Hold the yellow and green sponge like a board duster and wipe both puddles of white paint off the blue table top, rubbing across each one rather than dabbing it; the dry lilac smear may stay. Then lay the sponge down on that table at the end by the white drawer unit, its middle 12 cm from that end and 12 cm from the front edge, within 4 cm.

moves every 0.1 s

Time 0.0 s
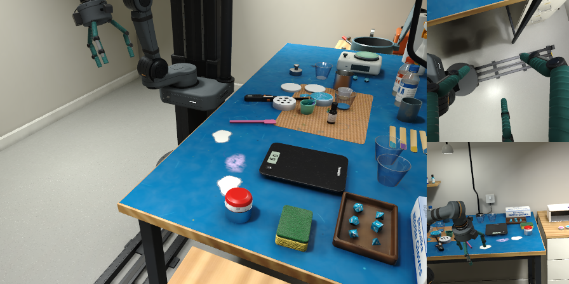C532 R412592531528592474499473404128e428548589

hold
R500498500
R500492500e500492500
R500484500e500483500
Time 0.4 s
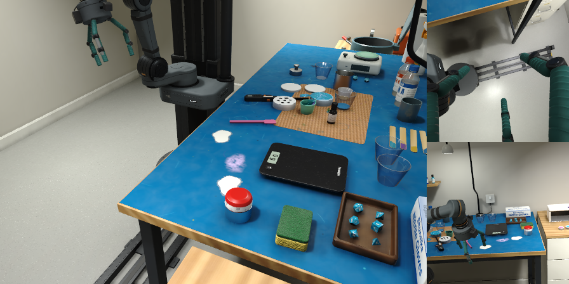C532 R412589531528592474499473404128e428547589

R500477500e499478500
R500473500e497479499
R500476500e498479499
R500479500e500479499
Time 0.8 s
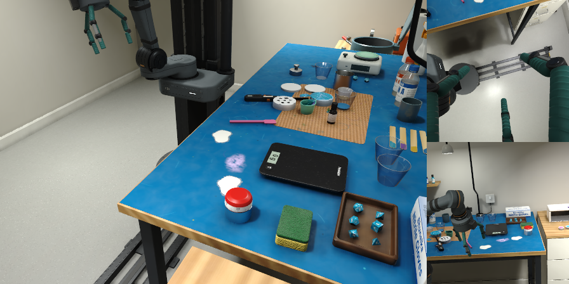C532 R412578531528592474499473404128e427538589

R500479500e500479500
R500480500e500479500
R500480500e500479500
R500481500e501479500
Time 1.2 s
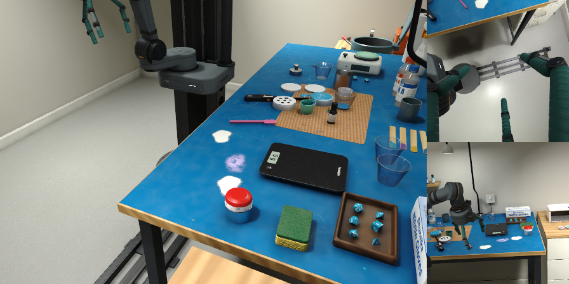C532 R412569531528592474499473404128e427529589

R500485500e503479502
Re503487502
hold
hold
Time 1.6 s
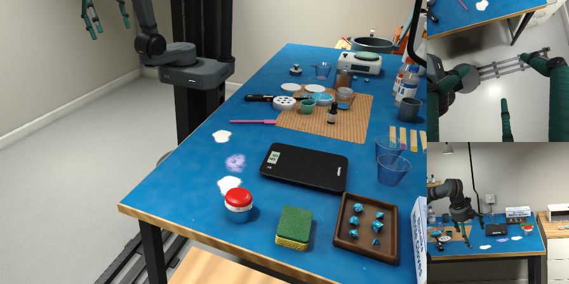C532 R412567531528592474499473404128e428523590

hold
hold
hold
B502500504
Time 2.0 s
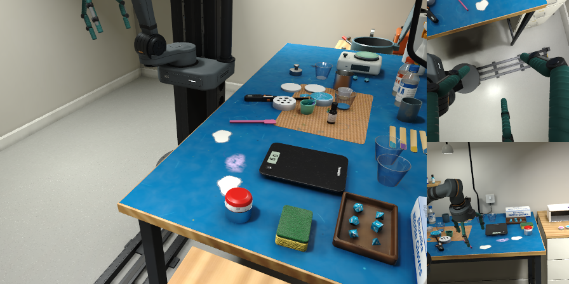C532 R412567531528592474499473404128e428523590

B507500511
B514500519
B520500527
B526499535
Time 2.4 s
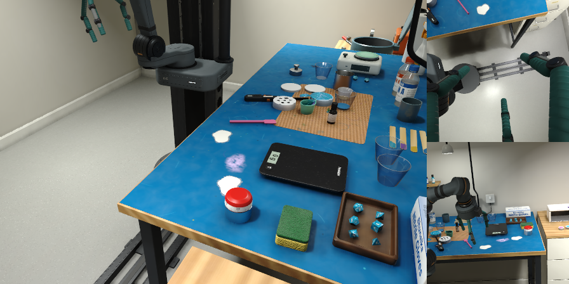C532 R416567521529592475505473404128e428523583

B531498542
B537498550
B542496556
B548492562
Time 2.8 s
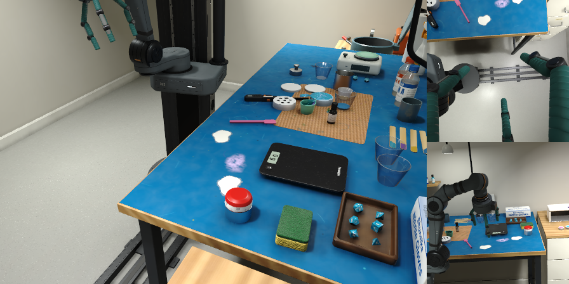C532 R427567500533592480520473406128e429523563

B552489567
B556487572
B559483576
B561477579
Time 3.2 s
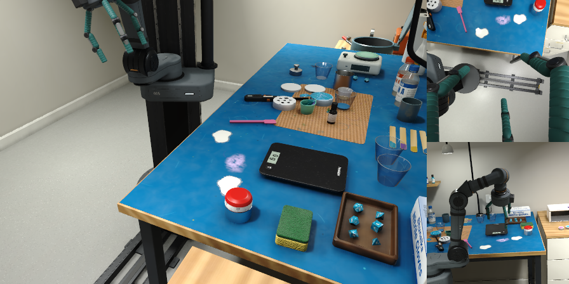C532 R442567472536593488541473413128e431523535

B563472581
B563469582
B561465583
B557461582
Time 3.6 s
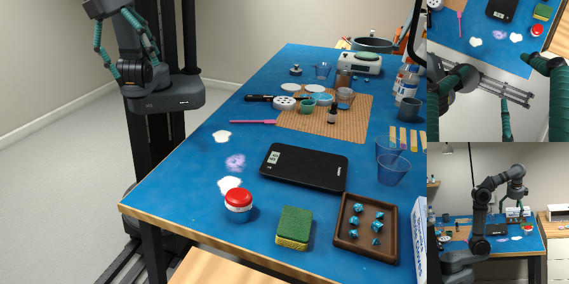C532 R459567446538593498561473425128e433523505

B554458581
B550456580
B545455577
B539456573
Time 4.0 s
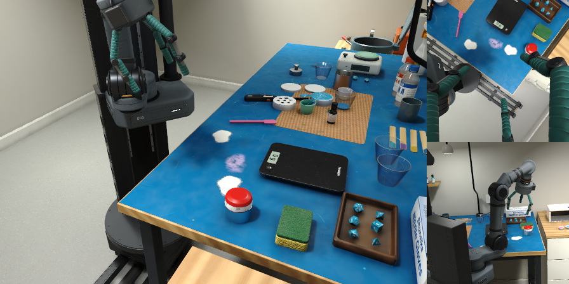C532 R473567429537592507577473442128e436523479

B534457569
B529459564
B524463559
B519467552
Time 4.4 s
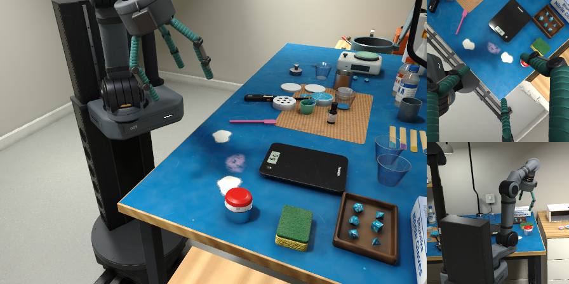C532 R484567421536592514586473457128e438523463

B515470545
B512475538
B509480531
B505486523
